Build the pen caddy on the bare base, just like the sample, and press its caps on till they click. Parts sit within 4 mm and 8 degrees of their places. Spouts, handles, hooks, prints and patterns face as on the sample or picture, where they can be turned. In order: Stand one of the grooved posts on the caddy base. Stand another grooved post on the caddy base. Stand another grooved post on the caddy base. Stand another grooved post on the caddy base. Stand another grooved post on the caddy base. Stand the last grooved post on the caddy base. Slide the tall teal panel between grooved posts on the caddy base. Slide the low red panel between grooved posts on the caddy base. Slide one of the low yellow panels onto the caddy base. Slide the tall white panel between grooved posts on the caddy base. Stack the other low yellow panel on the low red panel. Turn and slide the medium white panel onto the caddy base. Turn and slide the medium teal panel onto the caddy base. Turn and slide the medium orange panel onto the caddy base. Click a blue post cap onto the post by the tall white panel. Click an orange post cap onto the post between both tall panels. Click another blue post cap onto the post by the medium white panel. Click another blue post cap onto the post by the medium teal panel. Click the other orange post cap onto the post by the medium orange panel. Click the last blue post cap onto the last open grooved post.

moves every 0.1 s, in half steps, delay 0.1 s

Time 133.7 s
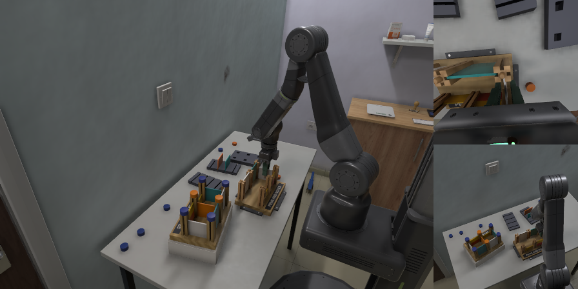C528 R556673500500600500547500589020e569530465

R499492498
R499480498
R500460500500502500500
R500440500500508500500
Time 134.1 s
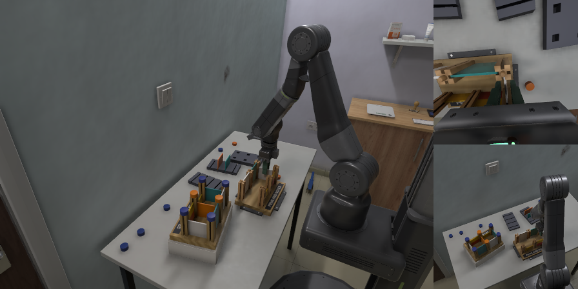C528 R556669500500600500547500588020e572527462

R494434502500518500500
R488442508500528500500
R480454515500534500500
R473464520500538500500
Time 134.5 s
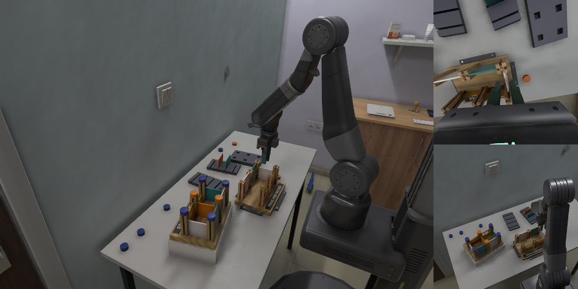C528 R554656502500600500563500578020e579522455

R466474524500538500500
R463482528500536500500
R461490528500536500500
R459496529500538500500
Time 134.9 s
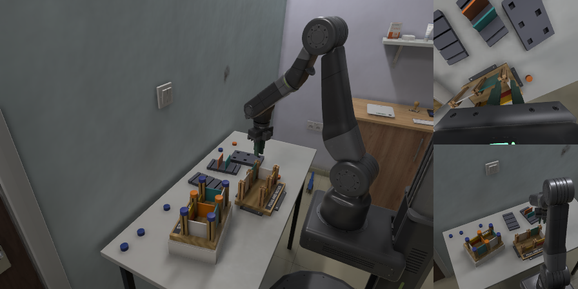C528 R547652507500600500580500559020e578523456

R459502529500538500500
R459504529500536500500
R459506529501536502500
R461508528501538502500
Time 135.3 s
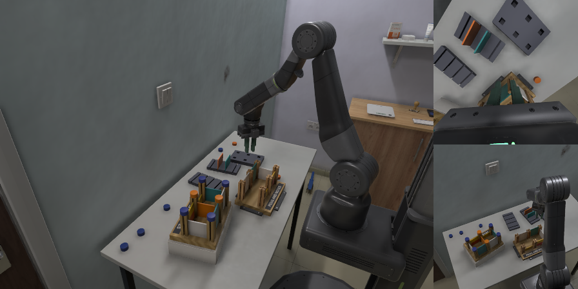C528 R536653515500600500595500531020e571527461

R461510528500538500500
R461512528502536499500
R461512528502536499500
R461512528501538502500
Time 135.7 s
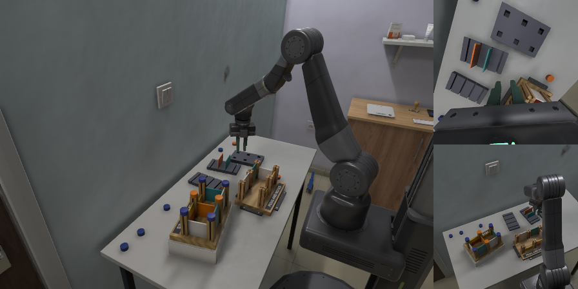C528 R527656522501600500600499502020e564533466

R461514528501538502500
R463516528500536500500
R464518525500534500500
R468522524501528502500
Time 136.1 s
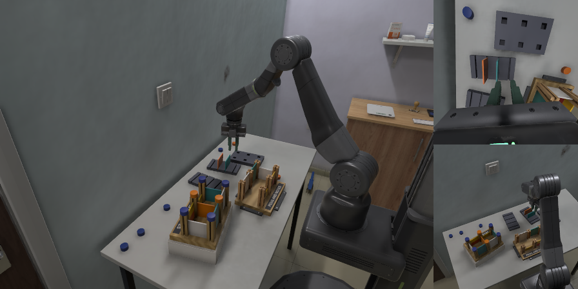C528 R519660528500600500597500474020e558539472

R476524517501518502500
R490522508500508500500
R498514501
hold
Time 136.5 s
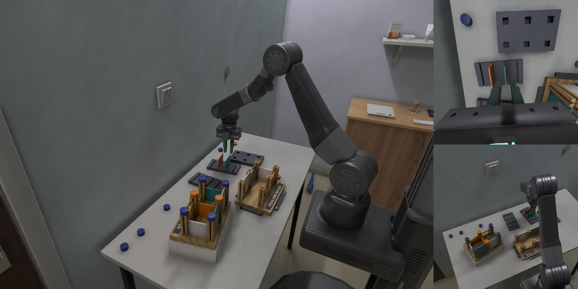C528 R515665531500600499594500466020e554543475

R501500497
hold
hold
R501506497
R501516496
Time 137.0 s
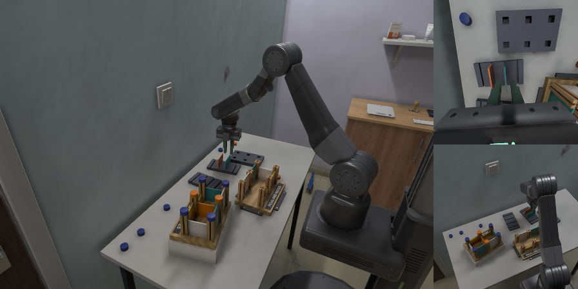C528 R515665531500600500594500466020e554543475

R498532494500502500500
R501542496
R501540497
R502530499
